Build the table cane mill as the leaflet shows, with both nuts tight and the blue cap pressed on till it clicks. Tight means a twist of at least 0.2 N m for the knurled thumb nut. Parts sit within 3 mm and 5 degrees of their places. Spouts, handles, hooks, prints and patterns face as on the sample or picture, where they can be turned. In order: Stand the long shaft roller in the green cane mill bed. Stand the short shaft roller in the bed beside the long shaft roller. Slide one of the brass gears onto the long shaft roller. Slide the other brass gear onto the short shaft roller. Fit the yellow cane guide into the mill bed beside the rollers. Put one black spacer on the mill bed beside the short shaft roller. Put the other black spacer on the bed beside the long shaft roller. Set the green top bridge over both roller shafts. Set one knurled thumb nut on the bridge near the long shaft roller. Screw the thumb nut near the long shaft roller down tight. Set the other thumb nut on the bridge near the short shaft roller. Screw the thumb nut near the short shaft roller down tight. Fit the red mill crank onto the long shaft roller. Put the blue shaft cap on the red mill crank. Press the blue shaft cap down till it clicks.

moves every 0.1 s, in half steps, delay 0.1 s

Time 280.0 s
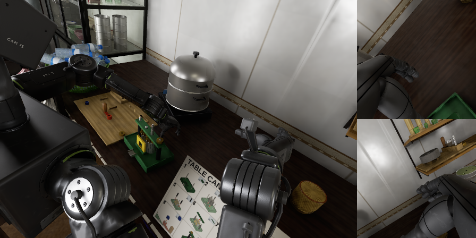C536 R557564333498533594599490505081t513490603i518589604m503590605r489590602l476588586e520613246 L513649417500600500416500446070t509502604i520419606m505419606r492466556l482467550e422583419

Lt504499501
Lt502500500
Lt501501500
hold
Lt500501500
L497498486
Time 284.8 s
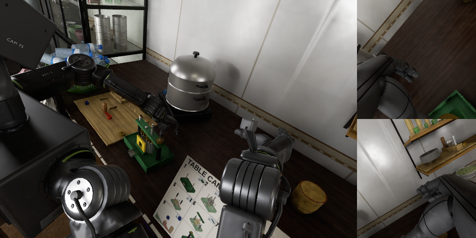C536 R557564333498533594599490505081t513490603i518589604m503590605r489590602l476588586e520613246 L512649417500600500416500446069t509500604i520419606m505419606r492466556l482467550e421583419

L509500455t505504501
L500498476t504505500
hold
Lt500500499
hold
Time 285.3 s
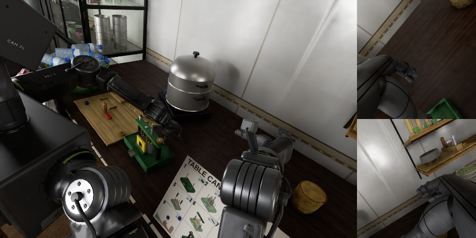C536 R557564332498533594599490505081t513490603i518589604m503590605r489590602l476588586e520613246 L514649410500600500416500446071t514503605i520419606m505419606r492466556l482467550e424583418

hold
Lt499500500
hold
L498498498
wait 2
L494500498500486500500t500498501i500499500
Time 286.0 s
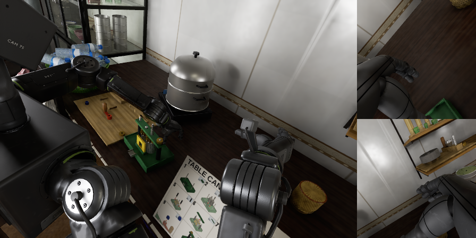C536 R557564333498533594599490505081t513490603i518589604m503590605r489590602l476588586e520613246 L514649410500600500416500446070t513502604i520419606m505419606r492466556l482467550e424583417

L488500499500470500500t500493501i500501500m500502500r500500499
L484500499500460500500t500497500i500500499r500501500
L482498499500456500500t500497500i500503500m500504500
L480500499500456500500i500504500m500504500
L480500499502456500500i500501500m500501500
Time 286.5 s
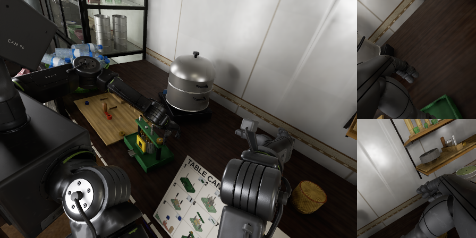C536 R557564333498533594599490505081t513490603i518589604m503590605r489590602l476588586e520613246 L512649410500600500431500427064t513498605i520421606m505422606r492467556l482467550e426583416

L478500499502456500500t500493500i500503500m500502500r500499499l500500499e510518493
L478500497502456500500t500497500i500503500m500504500r500499500l500500501e512528493
L478500495500456500500i500504500l500500501e515516489
L480500495500458500500t500499500i500504500m500504500e525480480
L480500493500458500500i500504500e532454472
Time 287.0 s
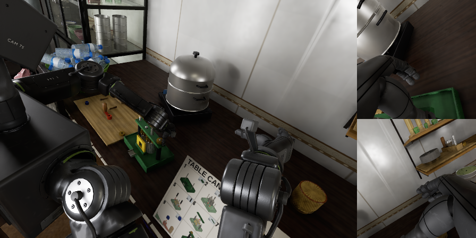C536 R557564333498533594599490505081t513490603i518589604m503590605r489590602l476588586e520612246 L508649410500600500460500408055t513494605i520426606m505427606r492466555l482467550e429585414

L478500493500456502500t500497500i500501500l500500499e534442466
L478498493500456502500t500500499i500501500m500502500e534450464
L478498495500456500500t500497500i500504500m500504500e535452460
L480498493500456500500i500502500m500503500e533458458
L480498493500456500500t500491500i500504500m500505499r500500498l500500499e531462458
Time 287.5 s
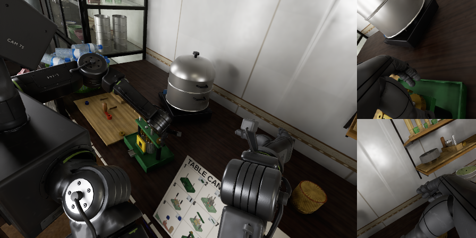C536 R557564333498533594599490505081t513490603i518589604m503590605r489590602l476588586e520612246 L503650408500600500492500400048t513491605i520430606m505431606r492466556l482467550e436574406

L479498491500456500500t500497500i500503500m500502500r500501500l500500501e531470458
L481498491500458500500t500497500m500503500l501500500e527472458
L488498493500472500500t500501500m500500501r500500501l500500501
Lt500501500i500501500m500499500
L494498498500496502500m500499500
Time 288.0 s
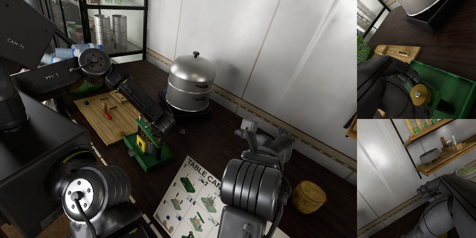C536 R557564333498533594599490505081t513490603i518589604m503590605r489590602l476588586e520612246 L500650407501600500521500402040t513486605i520433606m505434606r492467555l482467550e440568399

L496500500
hold
hold
L498498498
hold
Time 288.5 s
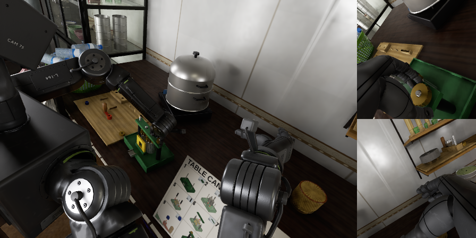C536 R557564333498533594599490505081t513490603i518589604m503590605r489590602l476588586e520612246 L500650407500600500522501402041t513487605i520434606m505434606r492466556l482467550e441569399

hold
L500500500
L500500500500500498500
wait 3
Lt500495500i500505500m500506500
hold
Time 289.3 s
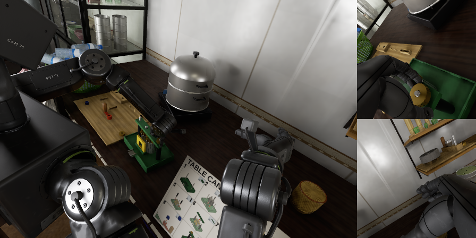C536 R557564333498533594599490505081t513490603i518589604m503590605r489590602l476588586e520612246 L500650407500600500522500402041t513487605i520434606m505434606r492466556l482467550e441569399

Lt500495500i500506500m500506500
Lt500495500i500506500m500506500
Lt500496500i500506500m500506500
Lt500495500i500501500m500500499
Lt500495499i500504499m500504498
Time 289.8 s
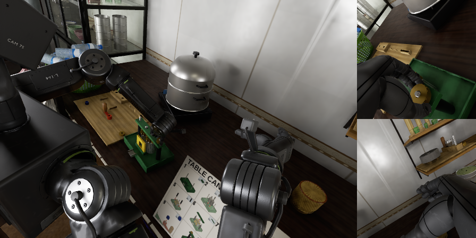C536 R557564333498533594599490505081t513490603i518589604m503590605r489590602l476588586e520612246 L500650407500600500522500402027t513481605i520441606m505441606r492466556l482467550e441569399

Lt501486496i499509498m500508497r500500498l501500498
Lt502478492i498514496m500513495
Lt502476491i498515495m499514495r500500497
Ll501500498
Lr500500498
Li498514496r500500498l500500498
Lr500500498l500500498
hold
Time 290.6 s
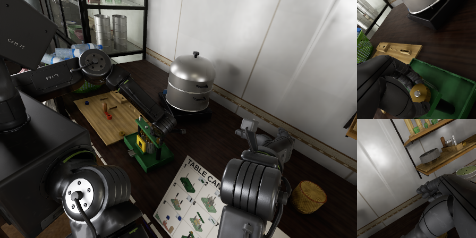C536 R557564333498533594599490505081t513490603i518589604m503590605r489590602l476588586e520612246 L500650407500600500522500402023t513478604i520442605m504443605r492466551l482467546e441569399

Lr500500498l500500498
L498498498500508500500
L498498498500522500500e487504517
L498498498500536500500r500499498l500499499e478508529
L498498498500542500500e470514538
L498498498500544500500e468514538
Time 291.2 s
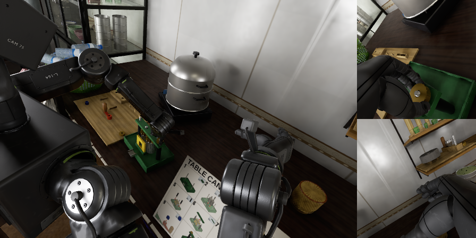C536 R557564333498533594599490505081t513490603i518589604m503590605r489590602l476588586e520612246 L500650407500600500508500400023t513478604i520442606m504443605r492466548l482466544e437570403

L498498498498542500500e466516538
L498498498498542500500r499499499l500499499e466516536
L498498498500542498500e466522536
L498498498500542498500e464526536
L498498498500544498500
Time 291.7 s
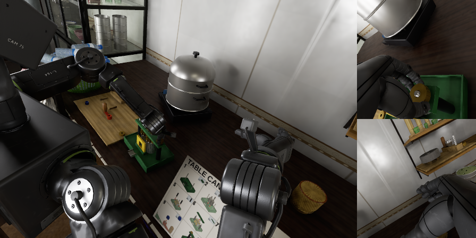C536 R557564333498533594599490505081t513490603i518589604m503590605r489590602l476588586e520613246 L500650407500600500475500403023t513478604i520442606m504443605r491465547l482465543e430574412

L498498498500544500500
L498498498500544500500
L498498498500542500500
L498498498500542500500e469510522
L498498498500542500500
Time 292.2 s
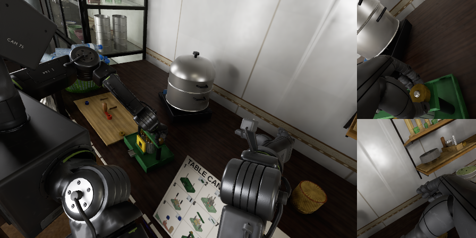C536 R557564333498533594599490505081t513490603i518589604m503590605r489590602l476588586e520613246 L500650407500600500444500417023t512478604i520443605m504443605r491465547l482465543e423574417

L498498500500542500500
L498498500500542500500
L498498498498542500500
L498498498498542498500
L498498498500544498500e479492509
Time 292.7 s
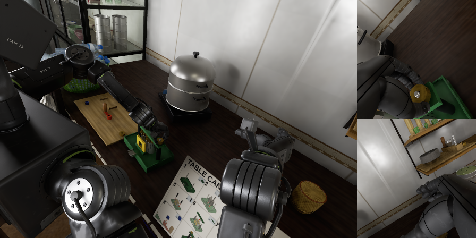C536 R557564333498533594599490505081t513490603i518589604m503590605r489590602l476588586e520613246 L500650407500600500421500439023t512478604i520443605m504443605r491465547l482465543e417575421

L498498498500544500500
L498498498500542500500
L498498498500542500500
L498498498500542500500e479512511
L498498498500544500500
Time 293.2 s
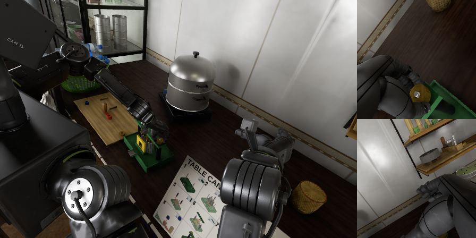C536 R557564333498533594599490505081t513490603i518589604m503590605r489590602l476588586e520613246 L500650407500600500406500465023t513478604i520443605m504443605r491465547l482465543e413574422

L498498498498544500500t500483495i498509497m502508497r500499500
L498498500500542500500t499483495
L498498500500542500500t498483495
L496498500500542500500m500507498
L496498500500544498500t497481495
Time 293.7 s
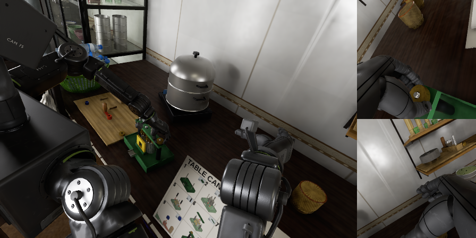C536 R557564333498533594599490505081t513490603i518589604m503590605r489590602l476588586e520613246 L500650407499600500400499501022t515479604i519445605m505443605r491464547l482465543e410576424

L498498502500544498500t497479493i499510497m500509497
L498498502500544500500t497477492i499511497m500510496
L498498500500544500500t497476491i499512496m500511496
L498498500500544500500t496476491
L498498500500544500500t495476491m500510496
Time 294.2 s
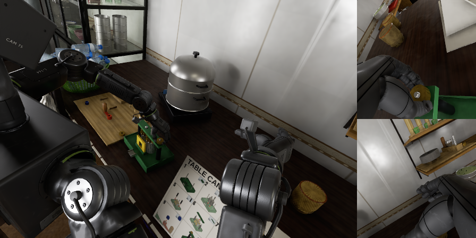C536 R557564333498533594599490505081t513490603i518589604m503590605r489590602l476588586e520612246 L500650407499600500406500533021t517478604i520445605m505444605r491464547l482465543e409585425

L498498500500544498500
L498498500500544498500
L498498500500546500500t492476491
L498498500500546500500e527522488
L498498498500546500500
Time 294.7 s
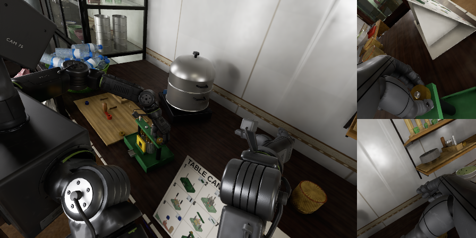C536 R557564333498533594599490505081t513490603i518589604m503590605r489590602l476588586e520613246 L500650407500600499422500562021t518478604i520445605m505444605r491464547l482465543e411593424

L498498500500544500500t489476491
L498498500500544500500
L498498500500536500500
L498498500502524500500t487477491
hold
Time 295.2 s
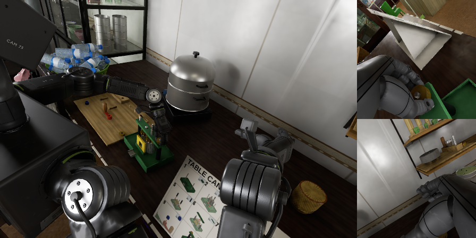C536 R557564333498533594599490505081t513490603i518589604m503590605r489590602l476588586e520613246 L500650407500600499443501582021t520478604i520445605m505444605r491464547l482465543e417596421

L498498500500498500500
hold
hold
hold
hold
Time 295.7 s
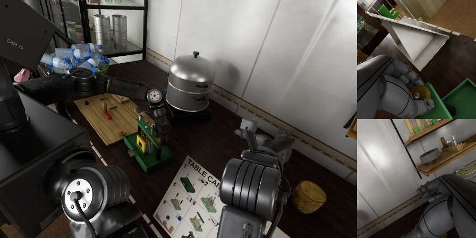C536 R557564333498533594599490505081t513490603i518589604m503590605r489590602l476588586e520613246 L500650407500600498443501582021t519478604i520445605m505444605r491464547l482465543e416596422

L498498500500500500500i499511497
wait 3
Lt492481493i499509497m500508497
Lt495493498i500503499m500503499
Lt500501500i500499500m500499500
Lt499501500i500499500
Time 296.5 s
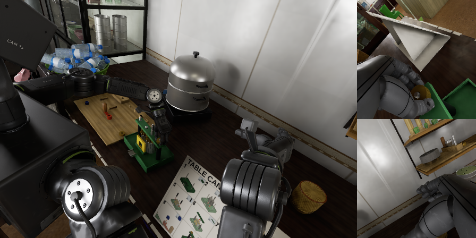C536 R557564333498533594599490505081t513490603i518589604m503590605r489590602l476588586e520613246 L500650407500600498442502582023t521479604i520444605m504444605r491464547l482465543e416596422

Lt499502500i500498500m500498500
Lt498502500i500498500m500498500
Lt498505500i500495500m500495500r500500501l500500501
Lt495508500i500493500m500492500r500501504l500501503
Lt494507500i500494500m501494500r500501503
Lt495503500r500501505l501501504
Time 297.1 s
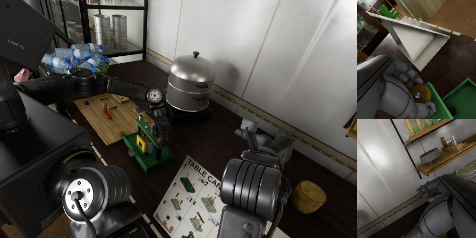C536 R557564333498533594599490505081t513490603i518589604m503590605r489590602l476588586e520613246 L500650407500600498443501582037t517486604i520437605m505436605r491465549l481466545e416596422

Lr500501504l500500503
Li500499500r500501504
Ll500500501
Lt499500500l500500501
Lr500500501
hold
L498496498l501500501
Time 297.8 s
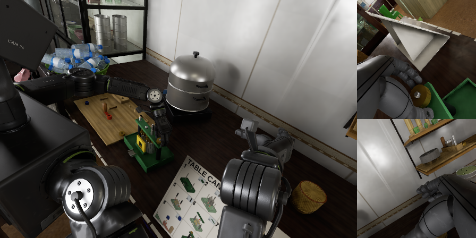C536 R557564333498533594599490505081t513490603i518589604m503590605r489590602l476588586e520613246 L500650407500600498443501582041t513488604i520434605m506434605r492466555l481466549e416596422

L498480498l501501501
L496458498
L482438505498494494500
L465428510495484488500t500501500i500498500m500498500
L449438515491474483500e404476534
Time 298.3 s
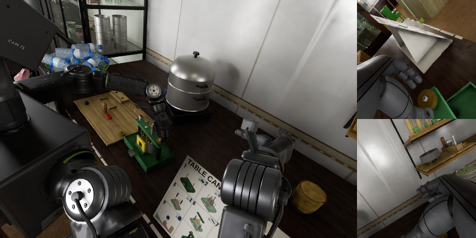C536 R557564333498533594599490505081t513490603i518589604m503590605r489590602l476588586e520613246 L498641408503600498440504580042t513488604i520434605m506434605r492466556l482467550e411592424

Re500500500 L437456518489468479500i500499500e390488533
L433472518486464477500e379502526
L433480520486464477500e381512518
L433480520486464477500e384506509
L433482520486464477500
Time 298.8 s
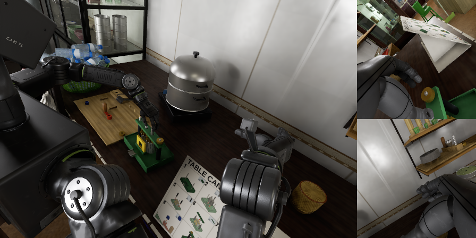C536 R557564333498533594599490505081t513490603i518589604m503590605r489590602l476588586e520612246 L486634412520598492425520562044t513489604i520433605m506432605r492466556l482467550e390591430

L433484520486462477500
L431490522487462481500
L432498526487460485500
L436504530489458489500
L440512534490456493500
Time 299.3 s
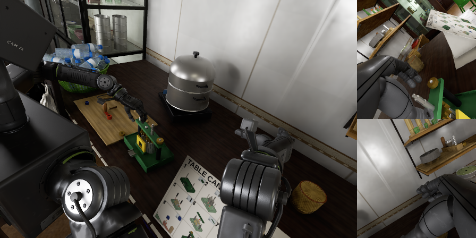C536 R557564333498533594599490505081t513490603i518589604m503590605r489590602l476588586e520613246 L471632418538592492413538531044t513489604i520433605m506432605r492466556l482467550e361592427

L442522536492456499500e439472480
L446530538492458505500
L450536539493458510500
L457544541493460514500
L461550545493460518500
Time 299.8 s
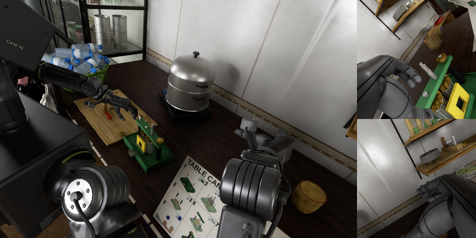C536 R557564333498533594599490505081t513490603i518589604m503590605r489590602l476588586e520613246 L460639427536593499407536499044t513489604i520433605m506432605r492466556l482467550e351588424

L467554544493462522500
L469558546494462524500
L473558546494464524500
L473560546494464524500
L475560544494464526500
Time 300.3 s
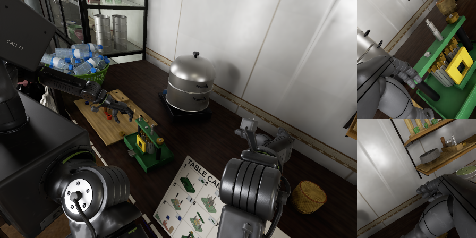C536 R557564333498533594599490505081t513490603i518589604m503590605r489590602l476588586e520613246 L453651436520598502406520474044t513489604i520433605m506432605r492466556l482467550e350591423

L475562544494464526500
L475568542496464524500
L476576540495466522500
L482574527497476514500
L491564513e524524504
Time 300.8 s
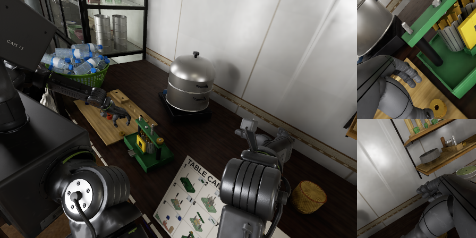C536 R557564333498533594599490505081t513490603i518589604m503590605r489590602l476588586e520613246 L447668447501600499415500447044t513489604i520433605m506432605r492466556l482467550e357598425

L496542502
hold
hold
hold
L498510500
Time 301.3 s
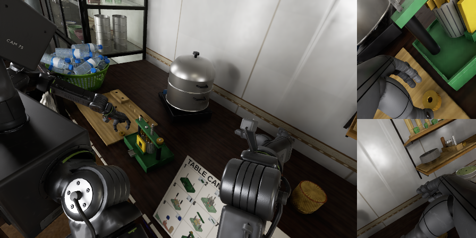C536 R557564333498533594599490505081t513490603i518589604m503590605r489590602l476588586e520613246 L447673447500600500416500446044t513489604i520433605m506432605r492466556l482467550e358600425

L498524500502500500500
L498532500
L498534498
L498530498500498500500
L498526498
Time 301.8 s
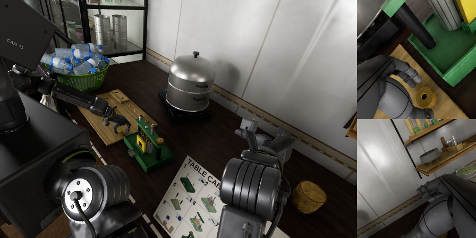C536 R557564333498533594599490505081t513490603i518589604m503590605r489590602l476588586e520613246 L447680447500600500416500446044t513489604i520433605m506432605r492466556l482467550e360604425

L498516498
hold
hold
Lt500497500i500503500m500503500
Lt500495500i500505500m500505500
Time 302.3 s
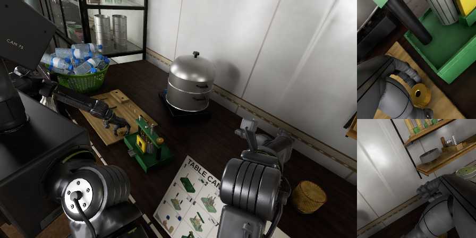C536 R557564333498533594599490505081t513490603i518589604m503590605r489590602l476588586e520613246 L447682447500600500416500445043t513489604i520433605m506433605r492466556l482467550e360605425

Lt500495500i500505500m500505500
Lt500496500i500505500m500505500
Lt500496500i500505500m500505500
Lt500496500i500505500m500505500
Lt500496500i500505500m500505500
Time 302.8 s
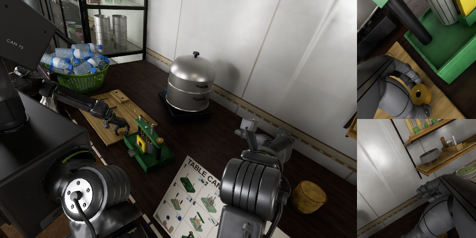C536 R557564333498533594599490505081t513490603i518589604m503590605r489590602l476588586e520613246 L447682447500600500416500445028t513482604i520441605m506441605r492466556l482467550e360605425

Lt500501500i500505500m500505500
Lt500497500i500501500m500501500
Lt501490498i499502499m500502498r500500498l500500499
Lt501483496i499504498m500504497l500500498
Li499506498m499506497r500500497l501500498
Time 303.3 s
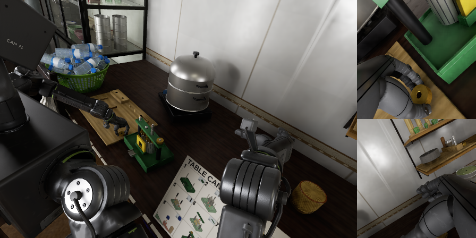C536 R557564333498533594599490505081t513490603i518589604m503590605r489590602l476588586e520613246 L447682447500600500416500445025t513480604i520442605m506443605r492466554l482467549e360605425

Li499508498m499508498l501500498
Lr500500498l501500498
Lr500500498l500500498
Li499508498r500500498l500500498
hold
Lr500500498l500499498
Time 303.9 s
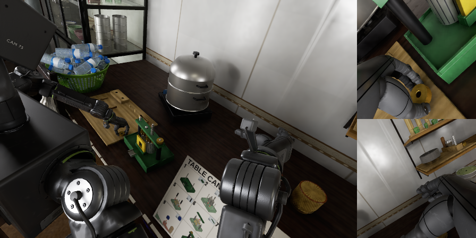C536 R557564333498533594599490505081t513490603i518589604m503590605r489590602l476588586e520613246 L447682447500600500416500445024t512479604i520443605m505444605r492467550l482467545e360605425

L500496500
L500480500
L500458500r500499499l500499499
L504426500
L512404497
L526388494r500499499e505446510
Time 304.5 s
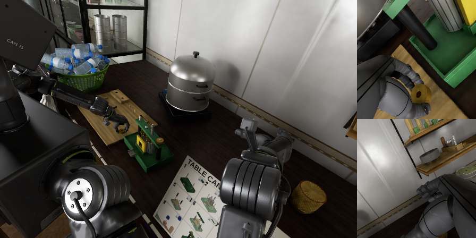C536 R557564333498533594599490505081t513490603i518589604m503590605r489590602l476588586e520613246 L448673447500600500416500445024t512479604i520443605m505444605r492466548l482465543e358600425

L536384494e519442513
L544384493
L548386493
L556392492r499499499
L564400492
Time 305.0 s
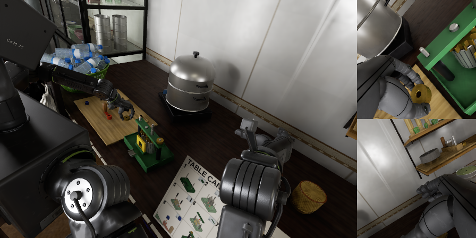C536 R557564333498533594599490505081t513490603i518589604m503590605r489590602l476588586e520613246 L455651446500600500416500445024t512479604i520443605m505444605r492465548l482465543e362591428

L573430489500500502500
L577464489e579480511
L556504490e557494506
L528526494
L504528498
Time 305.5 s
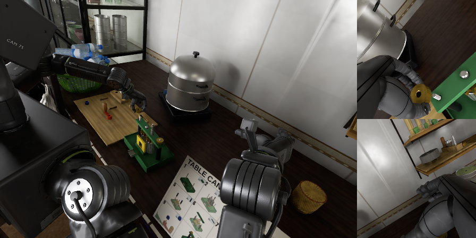C536 R557565333498533594599490505081t513490603i518589604m503590605r489590602l476588586e520613246 L471639444498600500416499445023t512479604i520443605m505444605r491464547l482465543e377585430

hold
L496504500502500498500
hold
hold
hold
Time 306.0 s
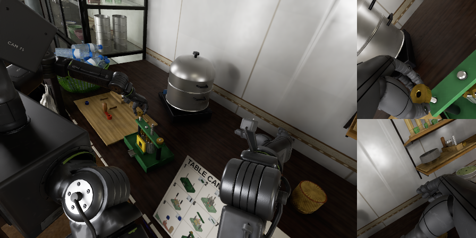C536 R557564333498533594599490505081t513490603i518589604m503590605r489590602l476588586e521613246 L472642444499600501416500445023t512479604i520443605m505444605r491464547l482465543e377586430

L498502498
L498508498500500498500
L500512498
L500512500
L498512500
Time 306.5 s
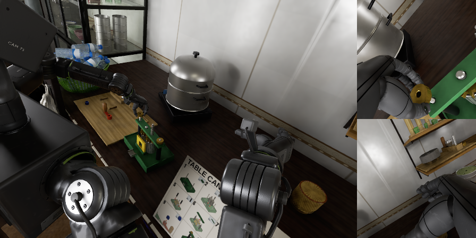C536 R557564333498533594599490505081t513490603i518589604m503590605r489590602l476588586e521613246 L472644444500600501416500445023t512479604i520443605m505444605r491464547l482465543e377587430

L498512500
L498512500
L498510500
L498510498
L496512498
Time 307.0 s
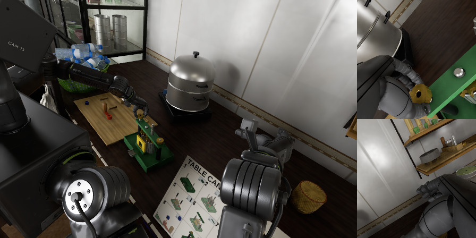C536 R557564333498533594599490505081t513490603i518589604m503590605r489590602l476588586e521613246 L472646444500600501416500445023t512479604i520443605m505444605r491464547l482465543e378589430

L496512498
L496510500
L498506500
hold
L498498498
